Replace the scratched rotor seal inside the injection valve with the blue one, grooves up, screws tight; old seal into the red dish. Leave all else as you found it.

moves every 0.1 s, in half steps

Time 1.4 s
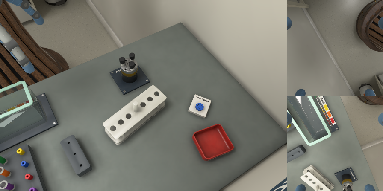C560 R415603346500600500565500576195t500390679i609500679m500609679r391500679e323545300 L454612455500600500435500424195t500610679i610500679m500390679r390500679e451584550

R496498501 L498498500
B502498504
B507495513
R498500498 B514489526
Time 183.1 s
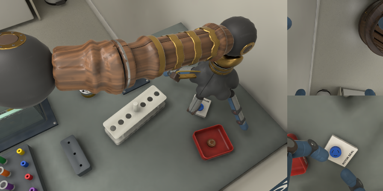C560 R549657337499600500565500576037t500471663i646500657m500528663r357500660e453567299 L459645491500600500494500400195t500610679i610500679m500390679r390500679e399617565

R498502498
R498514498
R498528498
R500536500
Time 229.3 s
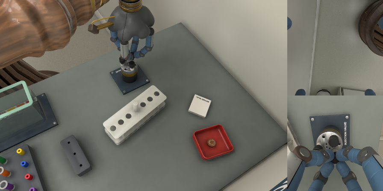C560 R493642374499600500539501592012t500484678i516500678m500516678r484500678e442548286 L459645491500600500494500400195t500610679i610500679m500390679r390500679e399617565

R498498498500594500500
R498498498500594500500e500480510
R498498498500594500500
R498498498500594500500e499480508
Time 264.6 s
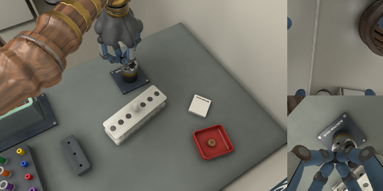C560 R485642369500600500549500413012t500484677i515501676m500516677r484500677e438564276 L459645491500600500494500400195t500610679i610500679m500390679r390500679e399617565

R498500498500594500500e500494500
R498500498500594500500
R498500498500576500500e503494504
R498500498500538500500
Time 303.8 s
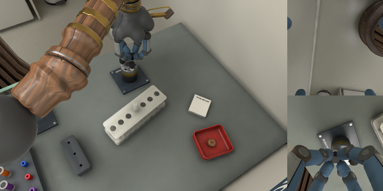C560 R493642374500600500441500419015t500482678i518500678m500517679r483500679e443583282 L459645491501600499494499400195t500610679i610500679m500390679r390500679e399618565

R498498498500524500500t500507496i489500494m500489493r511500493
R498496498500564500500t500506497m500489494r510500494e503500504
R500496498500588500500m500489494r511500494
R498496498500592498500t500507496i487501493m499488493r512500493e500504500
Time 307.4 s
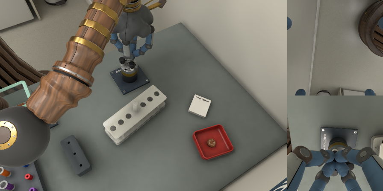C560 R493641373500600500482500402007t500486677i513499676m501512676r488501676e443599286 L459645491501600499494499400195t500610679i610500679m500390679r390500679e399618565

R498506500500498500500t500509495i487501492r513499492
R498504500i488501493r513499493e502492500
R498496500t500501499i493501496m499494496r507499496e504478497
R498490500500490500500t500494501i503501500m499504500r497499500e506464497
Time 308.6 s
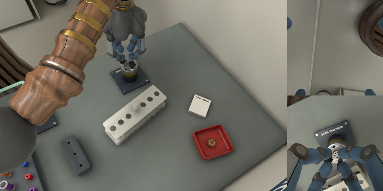C560 R487639371500600500586500449023t500479679i521500679m500521679r479500679e441588280 L459645491500600499494499400195t500610679i610500679m500390679r390500679e399618565

R475500486500402500500e489496486
R479498487500404502500e492500491
R484498491500406502500e492500489
R488500492500406500500e495496493
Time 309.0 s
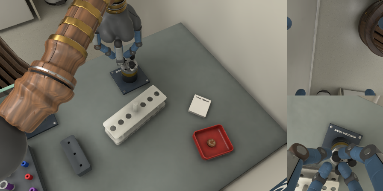C560 R483639369500600501598500519023t500479679i521500679m500521679r479500679e438588277 L459645491500600499494499400195t500610679i610500679m500390679r390500679e399618565

R491500496500406500500e500494500
R495500497500406500500e503494504
R498498498500406500500
R498498498500406500500
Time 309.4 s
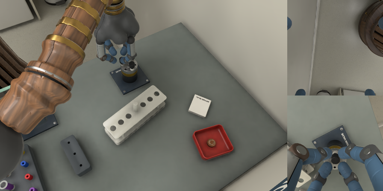C560 R482639369500600500561500579023t500479679i521500679m500521679r479500679e438587276 L459645491501600499494499400195t500610679i610500679m500390679r390500679e399618565

R498498498500406500500e502494502
R498500498500406500500
R498498498500408500500
R498498498500408498500e503496504
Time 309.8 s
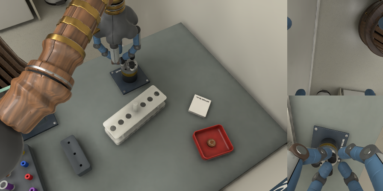C560 R482639369499600500494500600023t500479679i521500679m500521679r479500679e438586276 L459645491501600499494499400195t500610679i610500679m500390679r390500679e399618565

R498498498500406498500
R498500498500406500500e503496504
R498500498500406500500
R498498498500406500500e500494498
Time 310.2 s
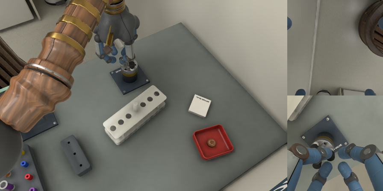C560 R482639369500600500429500571023t500479679i521500679m500521679r479500679e438585276 L459645491501600499494499400195t500610679i610500679m500390679r390500679e399618565

R498498498500406500500
R502498500500406498500
R506500501500408500500e505498505
R506500501500408500500
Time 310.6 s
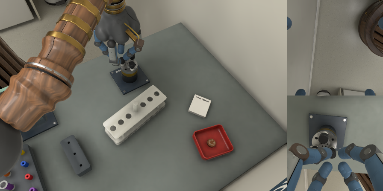C560 R483639369500600499400500507023t500479679i521500679m500521679r479500679e438584276 L459645491501600499494499400195t500610679i610500679m500390679r390500679e399618565

R506498501502408500500e502494502
R506498499502410500500
R504500497500410500500
R500502498500408498500e500500500
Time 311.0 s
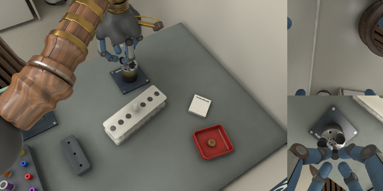C560 R485639369500600500419500441023t500479679i521500679m500521679r479500679e439583277 L459645491501600499494499400195t500610679i610500679m500390679r390500679e399618565

R498508498500430498500
R496516499500470500500
R496514499
R498506498
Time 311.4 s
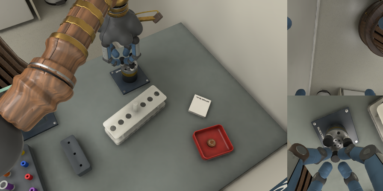C560 R484642369500600500441500419023t500479679i520500678m500521679r479500679e439584276 L459645491501600499494499400195t500610679i610500679m500390679r390500679e399618565

R500502498
Ri503500501
Rr501500499
Rt500504500i498500501m500496500r505500500
hold
Rt500504500i498500501m500495500r504500500
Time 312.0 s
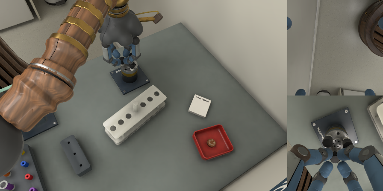C560 R485642369500600500441500419018t500481679i518500678m500519679r482500679e439584276 L459645491500600499494499400195t500610679i610500679m500390679r390500679e399618565

Rt500500499i500500499m500498498r502500498
Rt500504497i493500496m500492495r509500495
Rt500509494i487500492m500486491r515500491
Rt500510495i485500492m500485492r516500491
Ri486500492r515500491
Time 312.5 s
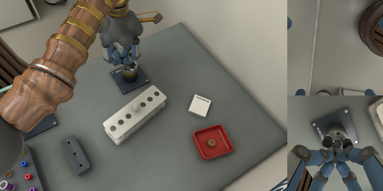C560 R485642369500600500441500420012t500484677i516500677m500516677r484500678e438585276 L459645491500600499494499400195t500610679i610500679m500390679r390500679e399618565

R498498498500524500500t500507496m500488493r514500492
R498498498500562500500t500503498i493500496m500494496r508500495
R498500498500586500500t500501500i497500498m499498499r504500498e503504504
R498502498500594500500r502499499
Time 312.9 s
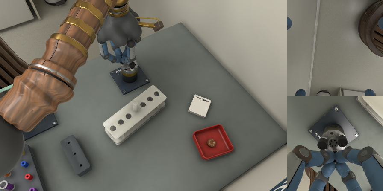C560 R485642369500600500414500448006t500486676i513499675m501512675r487500676e439585277 L459645491501600499494499400195t500610679i610500679m500390679r390500679e399618565

R498504498500594500500t500500501i499501499m499499500r502500499
R498504498500594500500i499501500e500510502
R498504498500596500500
R498504498500596500500i498501500e503506506
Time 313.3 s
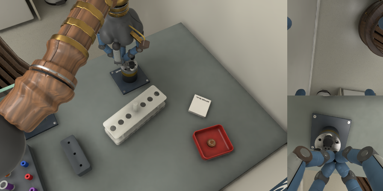C560 R485642369500600500402500518007t500486677i513499675m501512675r487500676e439587277 L459645491500600499494499400195t500610679i610500679m500390679r390500679e399618565

R498504498500594500500
R498504498500594500500
R498504498500594500500e503506506
R498504498500594500500
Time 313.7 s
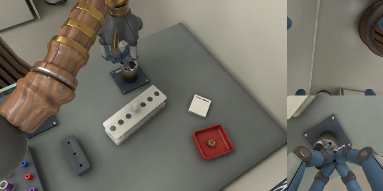C560 R485642369500600500438500578007t500486677i513499676m501512675r487500676e439588277 L459645491501600499494499400195t500610679i610500679m500390679r390500679e399618565

R498504498500594500500
R498504498500594500500e500510502
R498504498500594500500
R498504498500596500500
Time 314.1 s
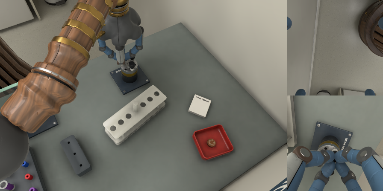C560 R485642369500600500504500600007t500486677i513499676m500512675r487500676e439589278 L459645491501600499494499400195t500610679i610500679m500390679r390500679e399618565

R498504498500596500500e500510502
R498504498500594500500t500501499i498501499m500498499r503500499
R498504498500594500500t500502499i497501499m500496499r505500499
R498504498500594500500t500503498i495501498m500495498r506500498e501514504
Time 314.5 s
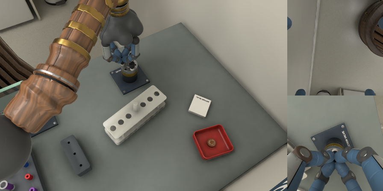C560 R485642369500600500569500572006t500486677i513499676m501512675r488500676e439592278 L459645491501600499494499400195t500610679i610500679m500390679r390500679e399618565

R496506499502594500500t500504498i494501497m499494497r507500497
R496506499502594500500i493501496m499494496r508500496e498514502
R496506499502594502500t500504498i492501496m499492496r509500495
R496506499500594502500t500505497i491501495m499491495r510500494
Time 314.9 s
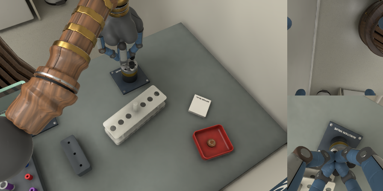C560 R485641369500600500600500509005t500487676i512499676m501512676r488500676e439594278 L459645491501600499494499400195t500610679i610500679m500390679r390500679e399618565

R496506499500594502500i490501494m499490494r511500493e501514504
R496506499500594500500t500506496i489501493m499489493r512500493
R496506499500596500500
R496506501502596500500e499518504
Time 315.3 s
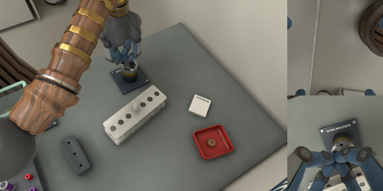C560 R485642369500600500581500441003t500488675i512499676m501512675r488500676e439597279 L459645491501600499494499400195t500610679i610500679m500390679r390500679e399618565

R496506501502594500500t500505497
R496506501500594500500
R496506501500594500500e499518504
R498504500502594500500
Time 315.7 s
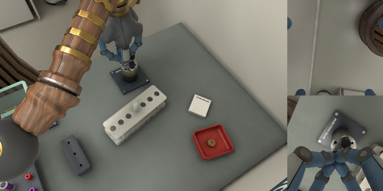C560 R485642369500600500522500403003t500488675i513499676m501512675r488500676e438600280 L459645491501600499494499400195t500610679i610500679m500390679r390500679e399618565

R498504500502584500500
R498504500500550500500
R498504500500518500500
hold
